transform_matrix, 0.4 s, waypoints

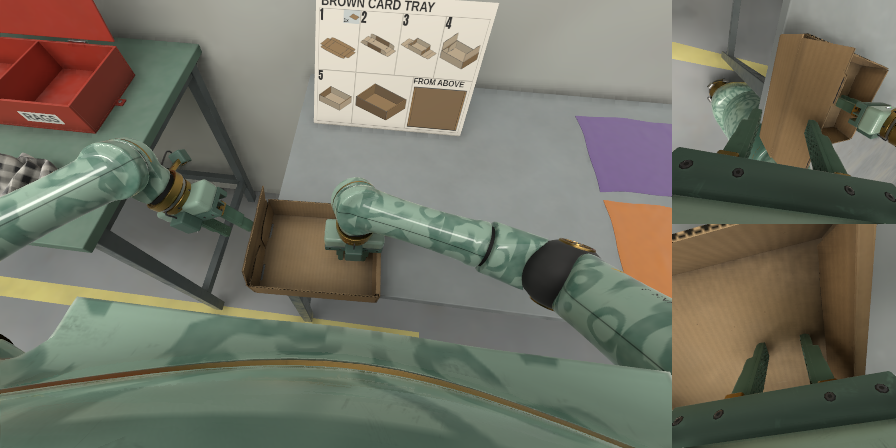R 347 0 795, -1 -1 -100, 6 -100 1, 39. L 337 233 895, 4 -50 -86, 4 -86 50, 53. Base. Head 7 63. Camera 112 7 1400, 45 5 -89, 12 -99 0
right matrix: 0.998 0.056 -0.013 0.347 0.055 -0.998 -0.007 0.000 -0.014 0.006 -1.000 0.795; gripper: 0.039
left matrix: 0.998 0.044 0.043 0.337 0.059 -0.862 -0.503 0.233 0.015 0.504 -0.863 0.895; gripper: 0.053
base: 0.000 0.000 0.000
head: 0.120 1.099

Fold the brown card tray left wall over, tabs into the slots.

right matrix: 0.998 0.055 -0.020 0.346 0.054 -0.998 -0.018 -0.001 -0.021 0.017 -1.000 0.786
left matrix: 0.998 0.045 0.041 0.340 0.059 -0.860 -0.507 0.203 0.012 0.508 -0.861 0.876; gripper: 0.056
